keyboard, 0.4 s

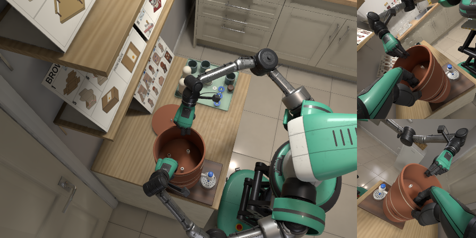R 35 1218 541, 1 100 0, -33 0 -95, 3, tips 15 40 123, 24 58 125, 6 58 125, -10 43 56, -22 41 51. L -33 1214 341, 0 100 0, -32 0 -95, 3, tips 15 -41 124, 23 -59 125, 7 -59 126, -10 -43 55, -22 -42 51. Base. Camera 1556, 0 90 43, 100 0 0

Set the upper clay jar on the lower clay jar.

R> f9 s1 x3 L> f9 x3
